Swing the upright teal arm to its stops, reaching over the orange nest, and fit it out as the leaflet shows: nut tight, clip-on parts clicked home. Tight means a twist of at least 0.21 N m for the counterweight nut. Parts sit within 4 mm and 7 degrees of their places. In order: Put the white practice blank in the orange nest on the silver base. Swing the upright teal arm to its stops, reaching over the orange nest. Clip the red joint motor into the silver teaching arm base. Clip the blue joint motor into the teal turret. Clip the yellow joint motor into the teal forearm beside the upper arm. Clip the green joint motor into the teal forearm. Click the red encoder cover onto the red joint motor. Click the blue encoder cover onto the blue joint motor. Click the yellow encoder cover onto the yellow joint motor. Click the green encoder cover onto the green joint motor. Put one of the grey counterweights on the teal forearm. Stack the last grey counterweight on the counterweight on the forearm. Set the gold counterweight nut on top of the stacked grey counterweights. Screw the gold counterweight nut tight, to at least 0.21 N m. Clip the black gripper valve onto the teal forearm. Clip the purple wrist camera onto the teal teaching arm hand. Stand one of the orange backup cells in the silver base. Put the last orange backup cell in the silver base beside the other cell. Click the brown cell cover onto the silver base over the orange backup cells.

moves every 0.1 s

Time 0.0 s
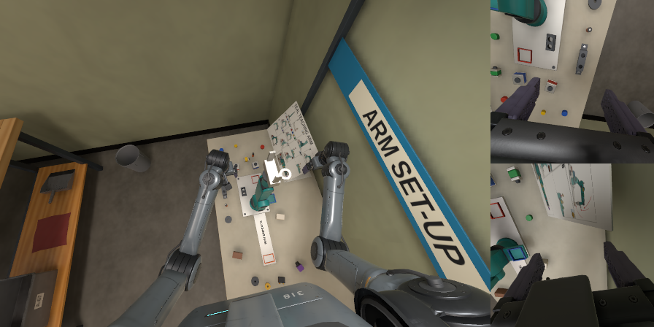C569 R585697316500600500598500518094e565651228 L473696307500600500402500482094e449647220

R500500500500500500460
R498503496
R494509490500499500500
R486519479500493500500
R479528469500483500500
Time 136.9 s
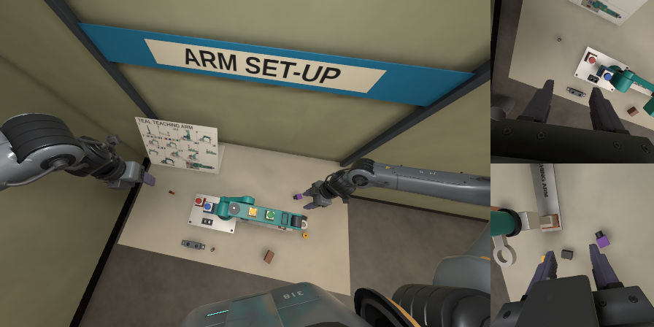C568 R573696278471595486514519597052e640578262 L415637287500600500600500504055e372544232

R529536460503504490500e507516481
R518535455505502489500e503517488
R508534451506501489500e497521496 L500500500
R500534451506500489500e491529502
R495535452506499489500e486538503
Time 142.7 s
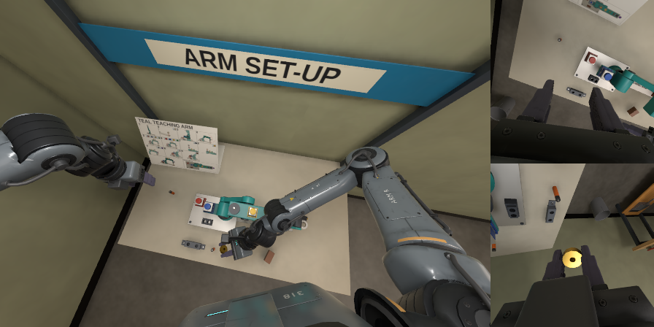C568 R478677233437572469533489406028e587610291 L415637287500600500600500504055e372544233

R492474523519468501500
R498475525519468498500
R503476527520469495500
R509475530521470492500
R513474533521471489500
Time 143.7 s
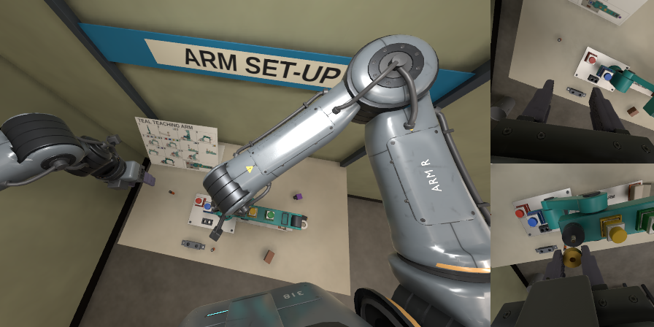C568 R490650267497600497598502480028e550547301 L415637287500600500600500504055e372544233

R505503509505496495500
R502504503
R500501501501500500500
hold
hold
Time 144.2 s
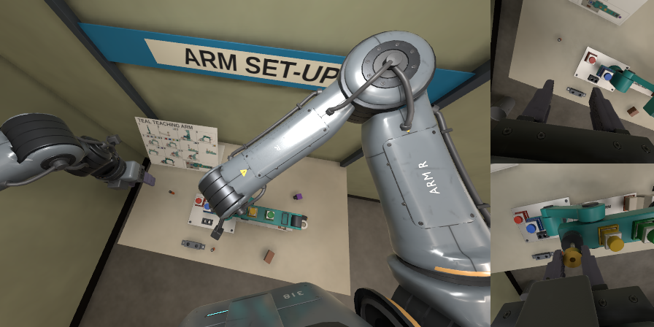C568 R490651269500600500598500482028e547545300 L415637287500600500600500504055e372544233

hold
hold
R500505499
R500509499
R500509500
R500507500
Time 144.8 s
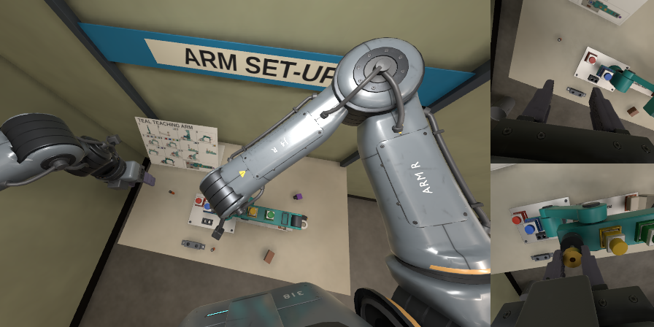C568 R490655268500600500598500481028e546548300 L415637287500600500600500504055e372544233

R500507500
R500507500
R500504500
hold
hold
R500503500
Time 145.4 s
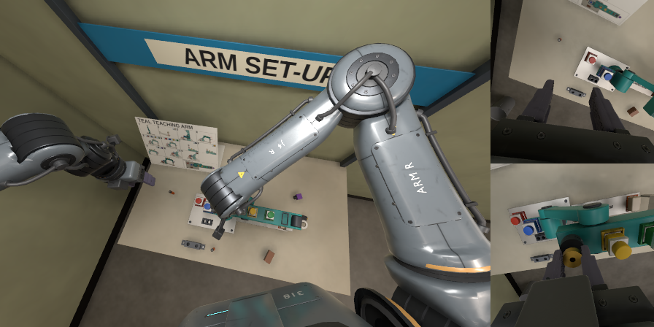C568 R490657268500600500598500482028e545549300 L415637287500600500600500504055e372544233

R500505500
R500504500
hold
hold
R500501500500524500500
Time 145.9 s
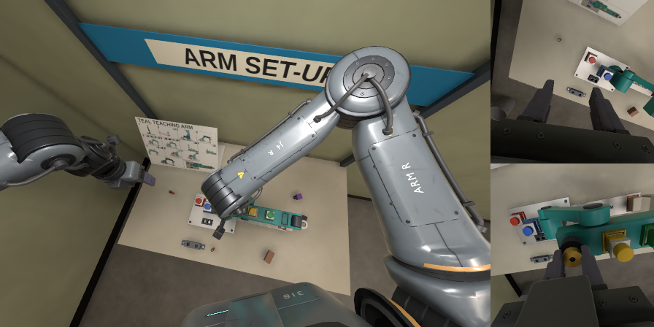C568 R490658268500600500598500481028e545551300 L415637287500600500600500504055e372544233

R500501500500549500500
R500501500500557500500
R500501500500558500500
R500501500499559500500
R500501500499559500500
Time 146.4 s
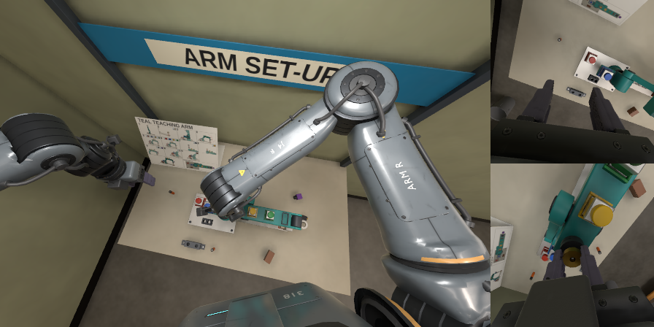C568 R490658268500600500535500406027e548558302 L415637287500600500600500504055e372544233

R500501500500558500500e500504500
R500501500500558500500e498495499
R500501500500558500500
R500501500500558500500e501504501
R500501499499558500500e500497500
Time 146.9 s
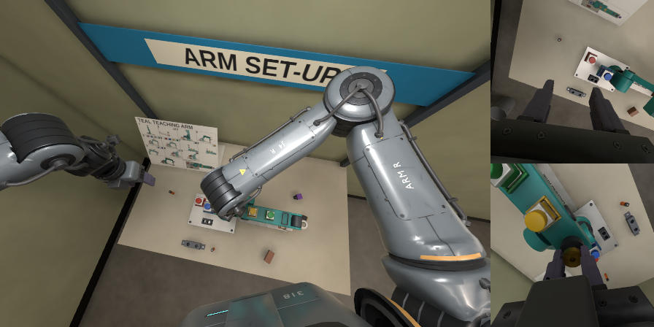C568 R490658269500600500432500427027e548560303 L415636287500600500600500504055e372544233

R500501499499558500500
R500501499500558500500e501501501
R500501499500558500500e499497500
R500501499499558500500
R500501499500558500500e501501501
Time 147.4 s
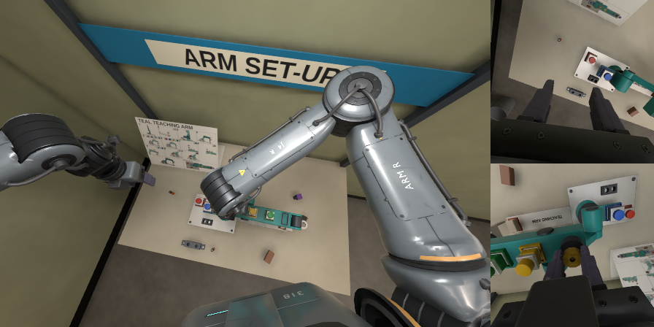C569 R489657266500600500404500528027e546558300 L413635284500600500600500504055e370543229

R500501499500559500500e498496499
R500501499500558500500
R500501499500558500500e501500501
R500501499500558500500e499496500
R500501500500558500500
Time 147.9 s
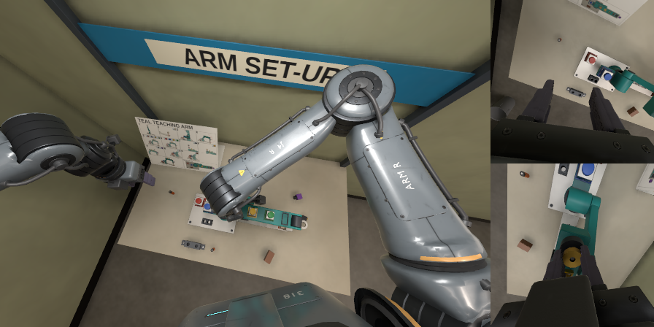C568 R491659268500600500483500598027e547559302 L415637287500600500600500504055e372544233

R500501500500558500500e504511502
R500501500500558500500e500500500
R500501500500554500500e498497499
R500501500500534500500
R500501500500512500500
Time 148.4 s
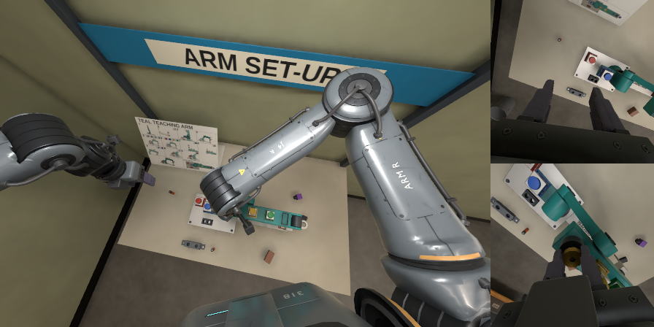C568 R491659268500600500570500571027e548560303 L415637287500600500600500504055e372544233

hold
hold
R500501500500500500511
hold
hold
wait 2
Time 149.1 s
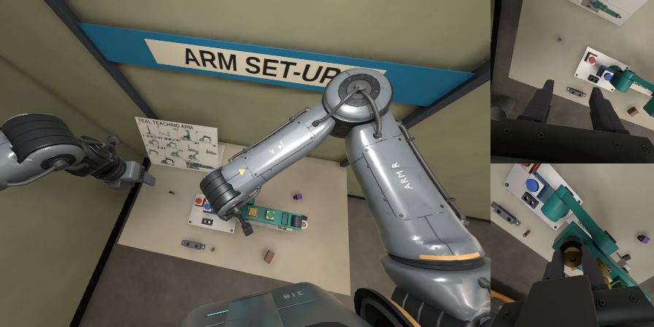C568 R491659268500600500572500570037e548560303 L415637287500600500600500504055e372544233

hold
R500499500500495500500
R500499500500476500500
R500500500500456500500e496490498
R499500500500447501500
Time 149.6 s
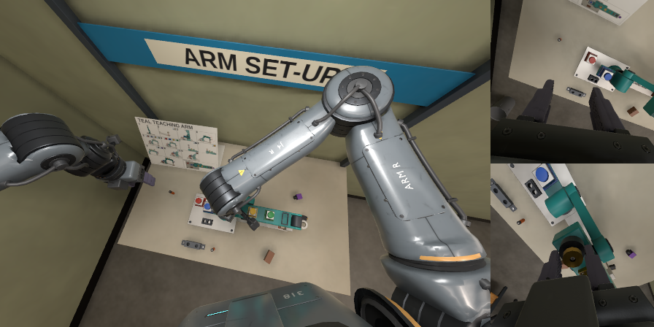C568 R490659268500600500543500590038e547558302 L415637287500600500600500504055e372544233

R500500500500445500500e495486497
R500500500500444500500
R500500500500444500500
R500500500500445500500e496486497
R500500500500445500500
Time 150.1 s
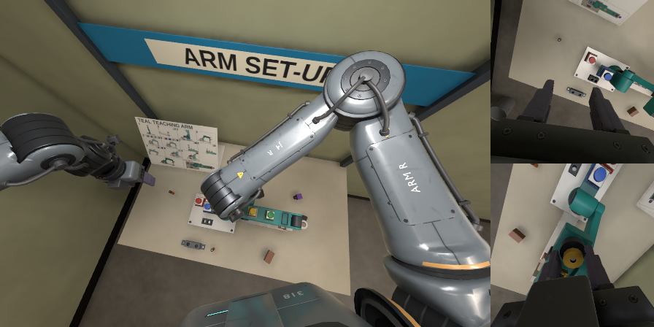C568 R490659268500600500443500582038e545551301 L415636287500600500600500504055e372544233

R500500500500445500500e495486496
R500500500500445500500
R500500500500444500500e493485494
R500500501500445500500
R500499500500445500500
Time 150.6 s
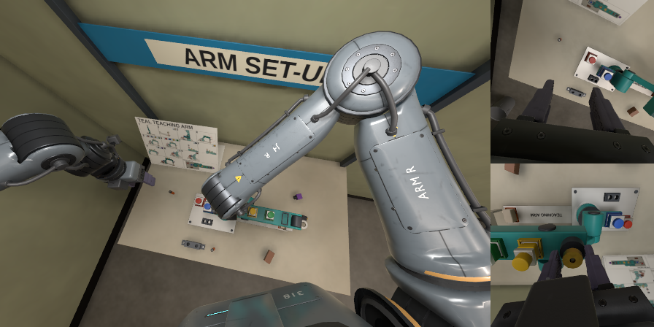C568 R490659268500600500400500490038e541544298 L415637287500600500600500504055e372544233

R500500500500445500500e493486493
R500500500500445500500
R500500500499444500500
R500500500499444500500e493486492
R500500500500445500500
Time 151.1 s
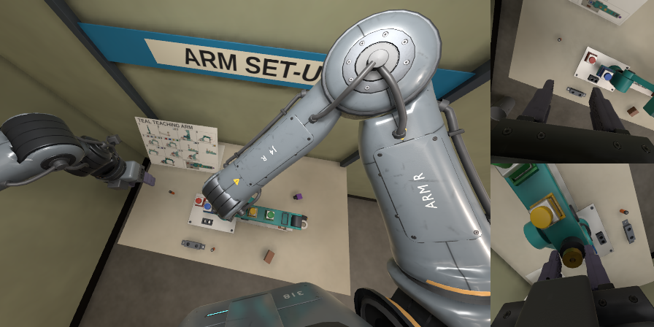C568 R490659269500600500460500408038e537536294 L415637287500600500600500504055e372544233

R500500499500445501500
R500500500500445501500
R500499501500445500500e498496497
R500500500500445500500
R500500500500445500500e501501501
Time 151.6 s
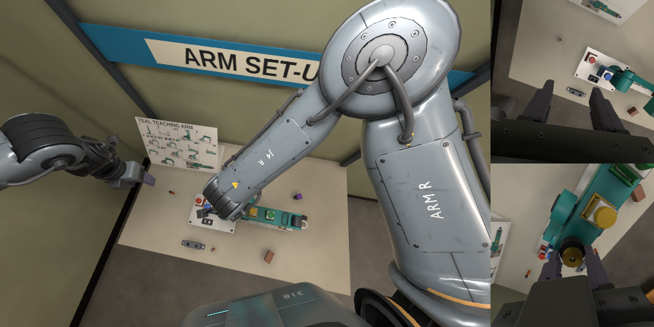C568 R490659268500600500560500420038e534532290 L415637287500600500600500504055e372544233

R500500500500445500500
R500500500500445500500e501504502
R500500500500448500479
R500500500500468500500
R500500500500489500500
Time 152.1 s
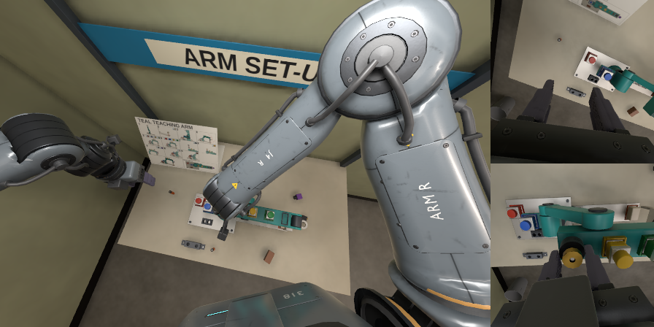C568 R490659268500600500600500498038e534532290 L415637287500600500600500504055e372544233

hold
hold
hold
R500500500500504500490
R500500500500523500500
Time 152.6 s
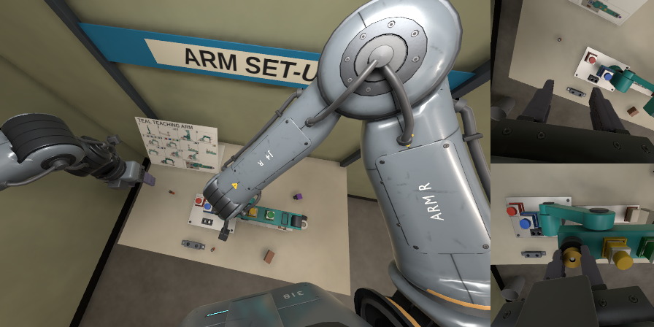C568 R490659268500600500600500497027e534532290 L415637287500600500600500504055e372544233

R500500500500544500500
R500500500500553500500
R500500500500555500500
R500500500500555500500
R500500500500555500500e507512507
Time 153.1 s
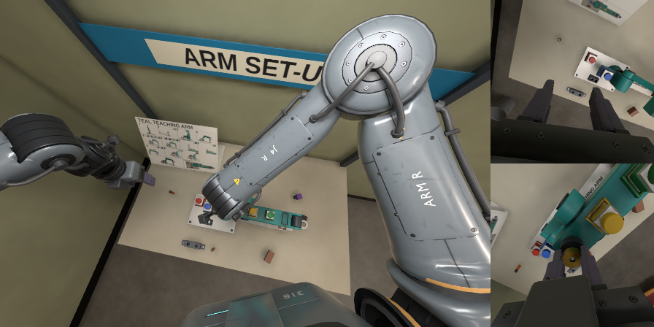C568 R490659268500600500555500417027e539540296 L415637287500600500600500504055e372544233

R500500500500555500500
R500500500500555500500
R501500500500555500500
R501500500500555500500e506511505
R501500500500554500500
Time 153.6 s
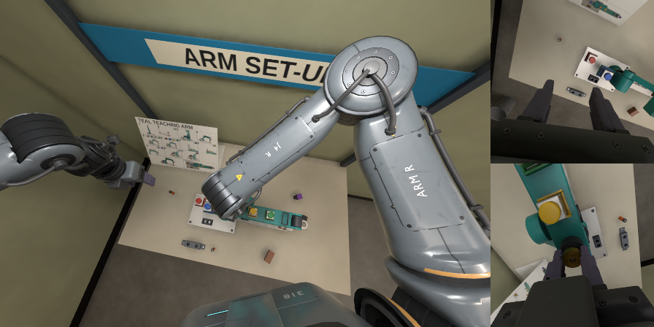C568 R490659269500600500455500411027e543547299 L415636287500600500600500504055e372544233

R500500499500555500500
R500500499500555500500
R500500499500555500500e505512504
R500500499500555500500
R500500499500555500500
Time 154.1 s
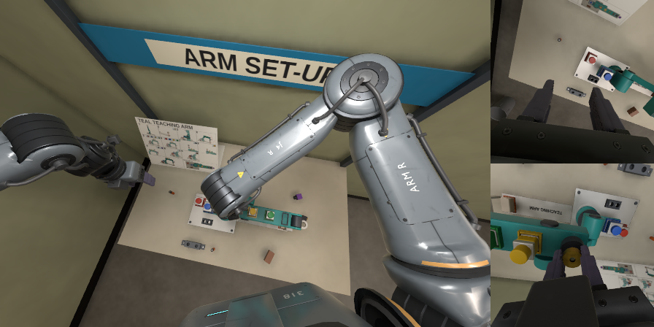C568 R490659269500600500400500494027e546554301 L415637287500600500600500504055e372544233

R500500499500555500500e506511504
R500500499500555500500
R500500499500554500500
R500500499500554500500e502507501
R500500499500555500500e498496499
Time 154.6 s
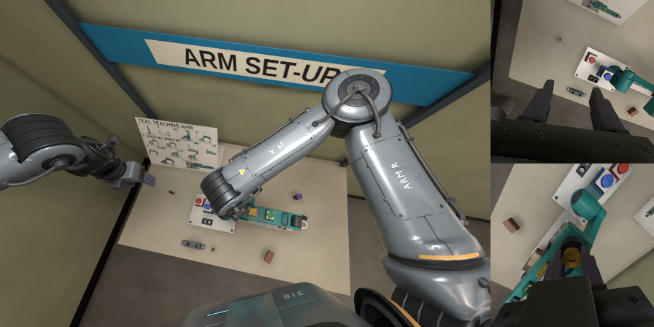C568 R491659269500600500445500584027e548560303 L415637287500600500600500504055e372545233

R499500499500555500500e499498500
R499500499500555500500e501502501
R499500500500555500500e498496499
R499500500500555500500
R499500500500551500500e502506501
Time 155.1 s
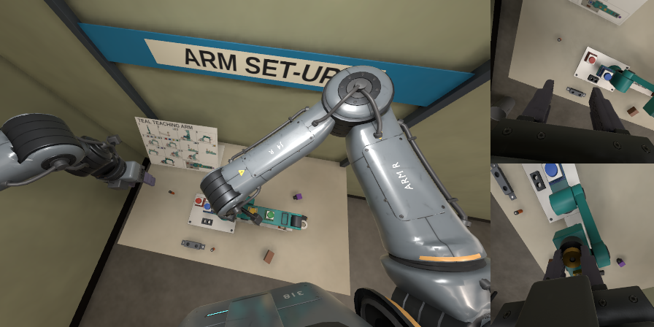C568 R490659268500600500545500589027e548560303 L415637287500600500600500504055e372544233

R499500500500532500500
R500500500500511500500
hold
hold
R499500500500500500511
hold
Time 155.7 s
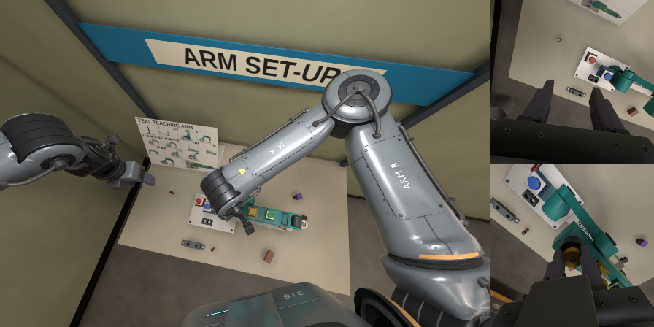C568 R491659268500600500568500573027e548561303 L415637287500600500600500504055e372544233

hold
R500500500
hold
hold
R500500500500487500500
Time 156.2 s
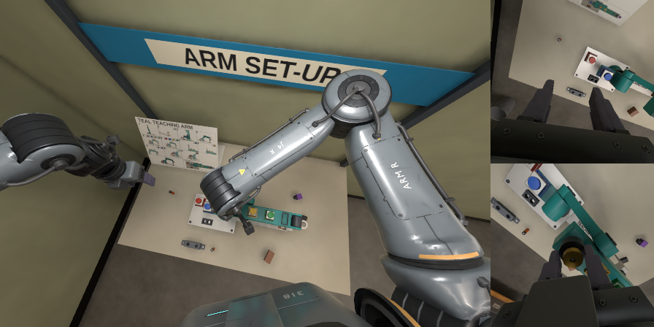C568 R490659268500600500568500573038e548561303 L415637287500600500600500504055e372544233

R500500500500465500500
R500500500500450500500e496488498
R500499500500446500500
R500500500500445500500
R500500500500444500500e495486497
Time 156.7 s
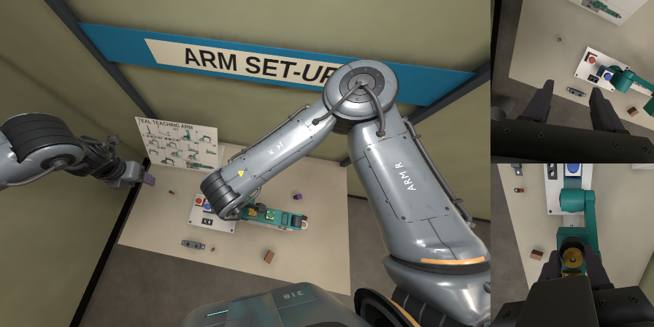C568 R490659268500600500488500599038e546556302 L415636287500600500600500504055e372544233

R500500500500444500500
R500499501500445500500
R500500500500445500500e495486496
R500500500500445501500
R500500500500445500500
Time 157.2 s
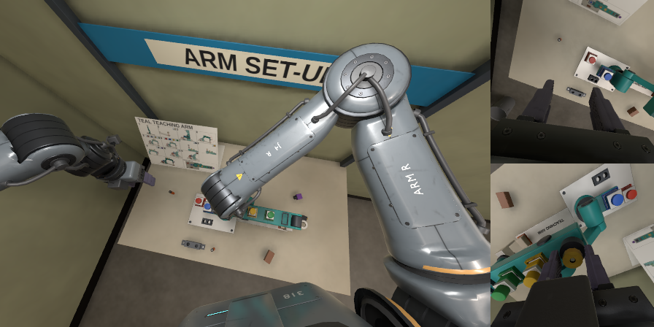C568 R490659268500600500407500538038e543548300 L415637287500600500600500504055e372544233

R500500500500445500500e493486494
R500500500500445500500
R500500500500444500500
R500500500500444500500e493486493
R500499500500445500500
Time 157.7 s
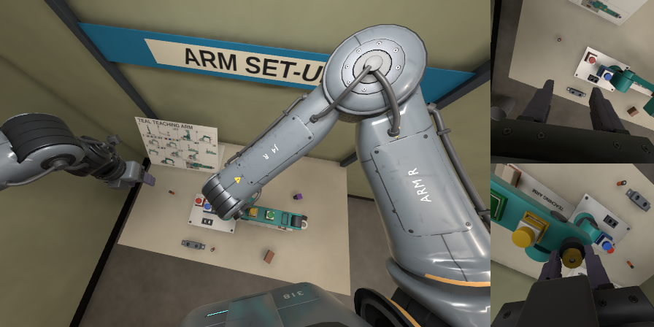C568 R490659268500600500422500438038e539541296 L415637287500600500600500504055e372544233

R500499500499445500500
R500500500499445500500e493485492
R500500500500445500500
R500500500500445500500
R500500500500445501500e496493495
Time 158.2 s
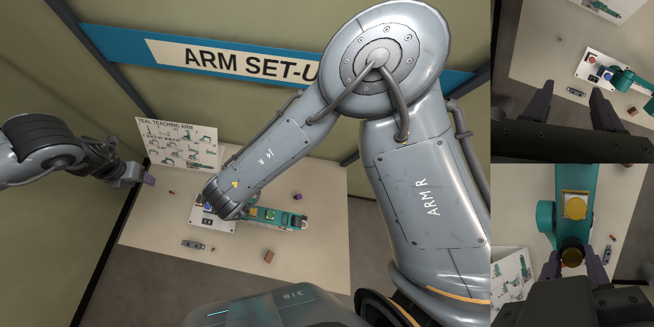C568 R490659268500600500515500401038e535534291 L415637287500600500600500504055e372544233

R500500500500445501500e499497498
R500500500500445500500e498498498
R500500500500444500500e500501500
R500500500500445500500e500501500
R500500500500445500500e502503502
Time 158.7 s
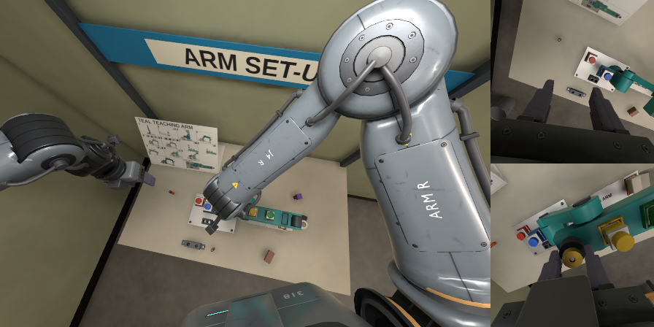C568 R491659268500600500594500465038e534533291 L415637287500600500600500504055e372544233

R500500500500457500479
R500500500500480500500
hold
hold
R500500500500500500500
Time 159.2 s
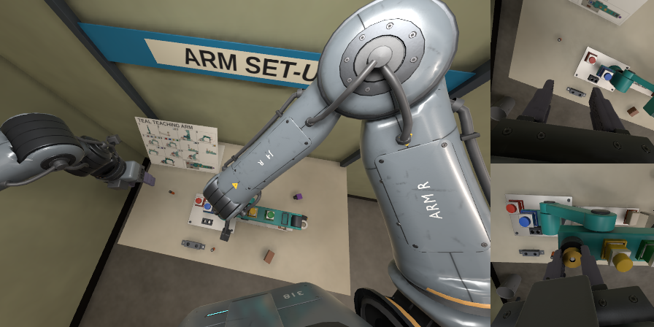C568 R490659268500600500600500503027e534533291 L415637287500600500600500504055e372544233

hold
R500500500500513500490
R500500500500535500490
R500500500500550500500
R500500500500555500500
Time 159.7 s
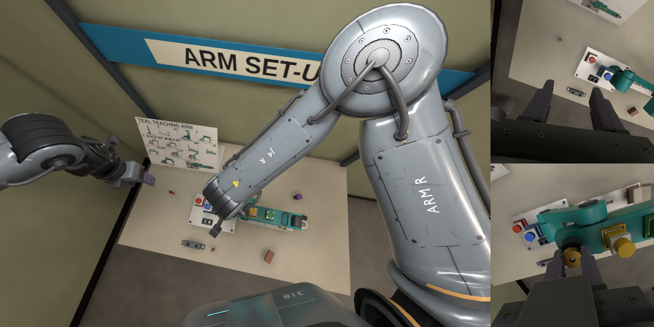C568 R490659268500600500591500459027e537536293 L415636287500600500600500504055e372544233

R500500500500555500500
R500500500500555500500e508512508
R500500500499555500500
R500500500500556500500
R501500500500556500500
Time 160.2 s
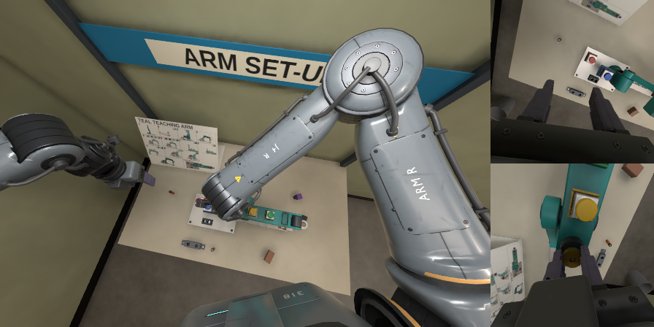C568 R490659268500600500509500400027e541544298 L415637287500600500600500504055e372544233

R501500500499555500500e507512505
R501500500500555500500
R501500500500556500500
R500500499500556500500
R500500499500555500500e505512504
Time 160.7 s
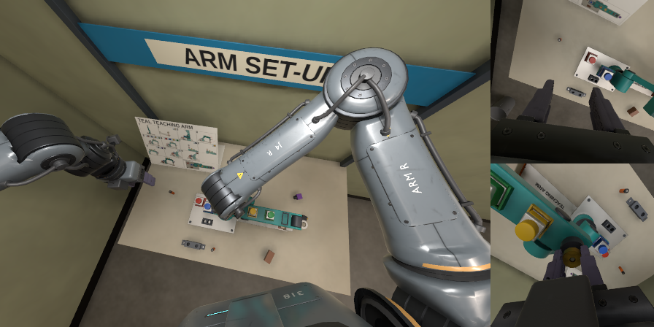C568 R490659269500600500417500444027e545552301 L415637287500600500600500504055e372544233

R500500499500555500500
R500500499500555500500
R500500499500556500500e506511504
R500500499500556500500
R500500499500555500500
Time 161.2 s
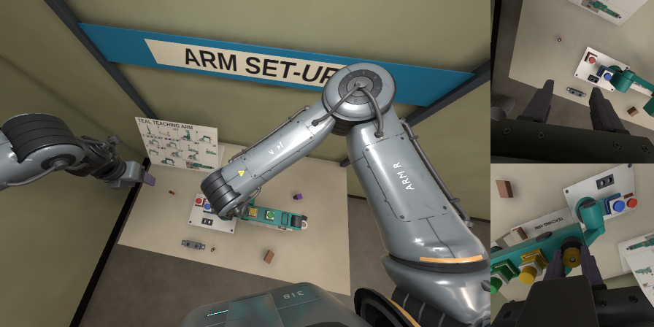C568 R491659269500600500410500544027e547559302 L415637287500600500600500504055e372544233

R500500499500555500500e503505502
R500500499500555500500e498495499
R499500499500556500500
R499500499500556500500e503504502
R499500500500555500500e498495499
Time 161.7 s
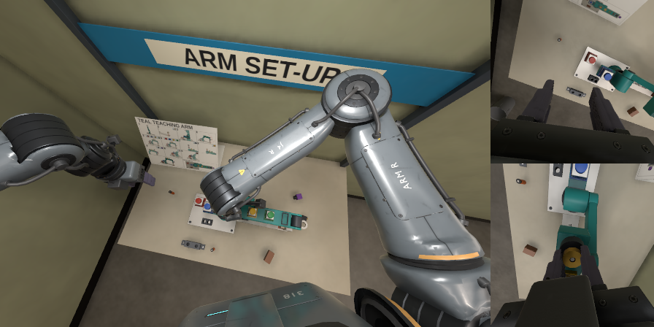C568 R491659268500600500495500600027e548561303 L415637287500600500600500504055e372544233

R499500500500555500500
R499500500500556500500e502506501
R499500500500543500500
R499500500500520500500
R499500500500505500500
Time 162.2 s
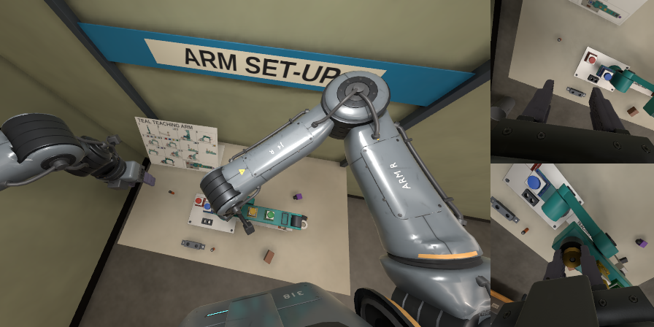C568 R491659268500600500569500573027e548562303 L415637287500600500600500504055e372544233

hold
hold
R499500500500500500511
hold
hold
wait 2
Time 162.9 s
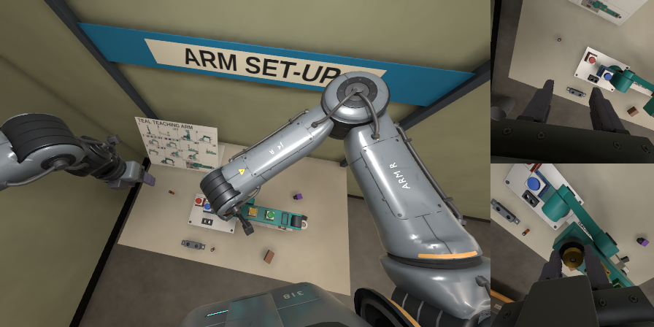C568 R490659268500600500569500572038e548562303 L415637287500600500600500504055e372544233

hold
R501500500500487500500
R501500500500465500500
R500500500500450500500
R500500500500445500500e496486498
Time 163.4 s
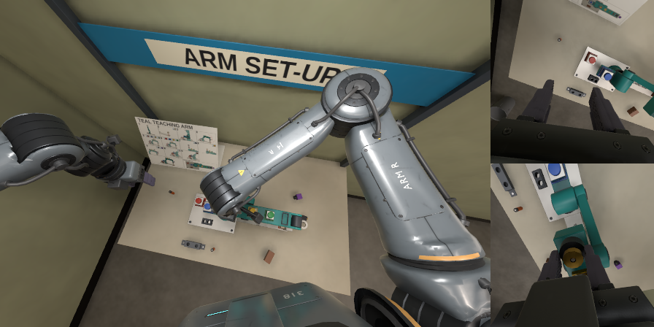C568 R490659268500600500520500598038e547560303 L415637287500600500600500504055e372544233

R500500500500444500500
R500500500500444500500
R500500500500445500500e495487497
R500500500500445500500
R500499500500445500500e495484496
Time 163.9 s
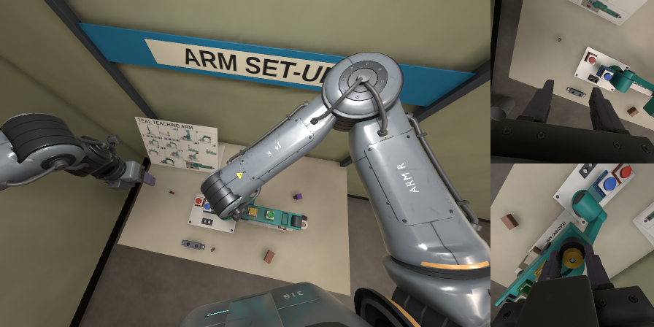C568 R490660268500600500424500565038e545553301 L415637287500600500600500504055e372544233

R500499500500445500500
R500500500500445500500
R500500500499445500500e496487496
R500500500499445500500
R500500501500444501500e493485493
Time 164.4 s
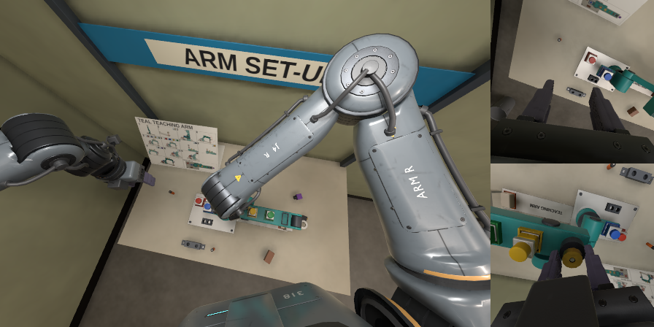C568 R490659268500600500406500466038e541545298 L415637287500600500600500504055e372544233

R500500500500444501500
R500499500500445500500
R500500500500445500500
R500500500500445500500e491486491
R500500500500445500500
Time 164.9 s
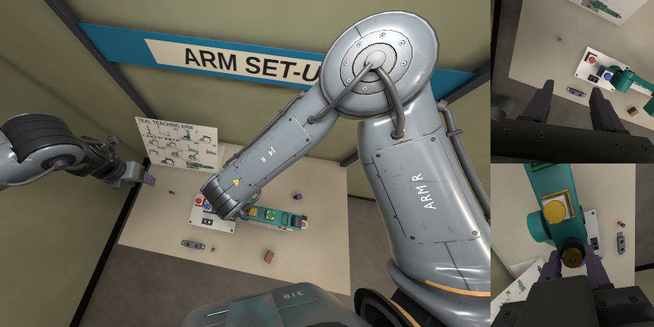C568 R490659268500600500483500401038e537538294 L415637287500600500600500504055e372544233

R500500500500445500500
R500500500500445500500e492487491
R500500500499444500500e497495497
R500500500499445500500
R500500500500445500500e502502502
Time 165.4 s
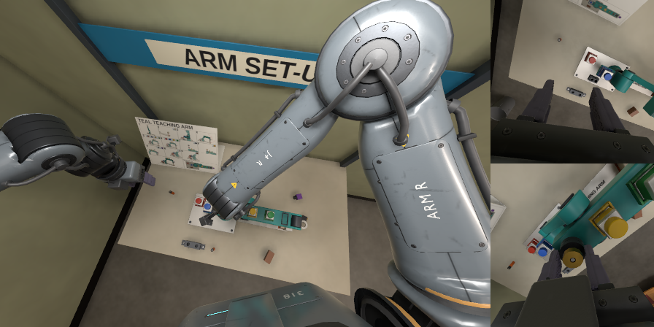C569 R489658266500600500571499429038e532531288 L413635284500600500600500504055e370543229

R500500499500445500500
R500500499500445500500e501501501
R500499501500457500479e503503503
R500500500500480500500
R500500500500495500500
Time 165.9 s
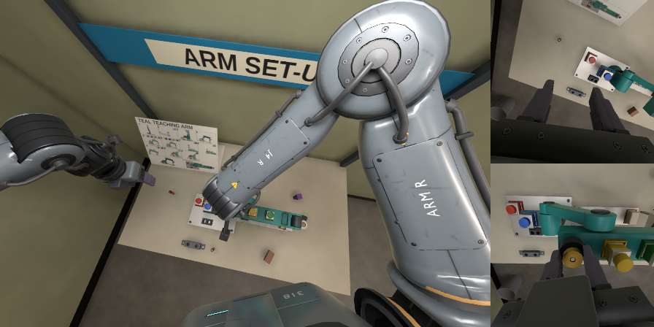C568 R490659268500600500600500502028e535534292 L415637287500600500600500504055e372544233

hold
hold
hold
R500500500500513500490
R500500500500535500500
R500500500500550500500
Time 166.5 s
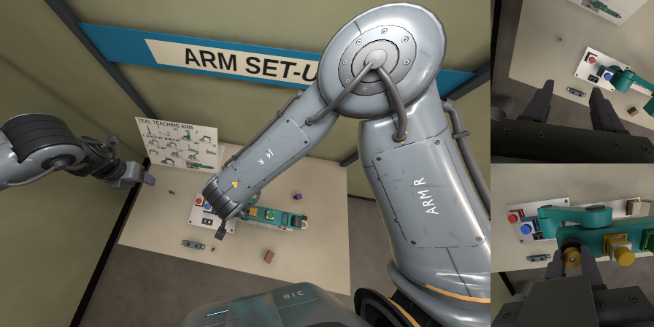C568 R490659268500600500598500478027e536536293 L415637287500600500600500504055e372544233

R500500500500555500500
R500500500500556500500
R500500500500555500500e508512507
R500500500500555500500
R500500500500555500500
